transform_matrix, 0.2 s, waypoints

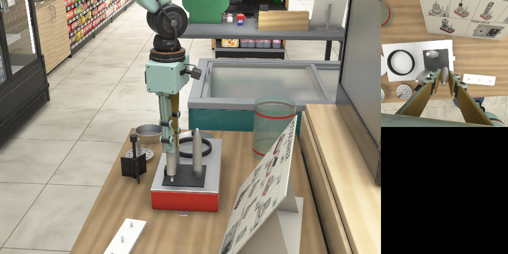R 328 -613 197, 0 0 -100, -98 21 0, 26. Camera -834 -767 774, 91 8 -41, 8 -100 -1
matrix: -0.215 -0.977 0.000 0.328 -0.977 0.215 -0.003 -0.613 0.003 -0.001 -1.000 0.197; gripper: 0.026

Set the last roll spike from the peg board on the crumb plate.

matrix: -0.215 -0.977 0.001 0.328 -0.977 0.215 -0.003 -0.613 0.003 -0.001 -1.000 0.186; gripper: 0.000
